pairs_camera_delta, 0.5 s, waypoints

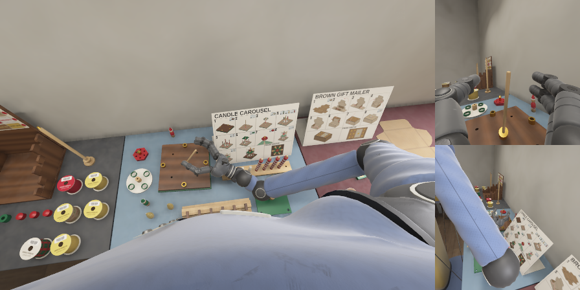R -111 31 830, -88 -47 -5, 37 -76 53, 104, tips 0 -68 177, 15 59 178, -15 58 178. Base. Camera 930, 0 -48 -88

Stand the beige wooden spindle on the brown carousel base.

position x=+4 y=+1 z=-1 rotation rx=-0.2 ry=-1.2 rz=+0.7 grip=-37 thumb thumb_x=+0 thumb_y=+17 thumb_z=+0 index index_x=+0 index_y=-23 index_z=-14 middle middle_x=+0 middle_y=-23 middle_z=-16 | base forward=+0 left=+0 turn_left=+0.0
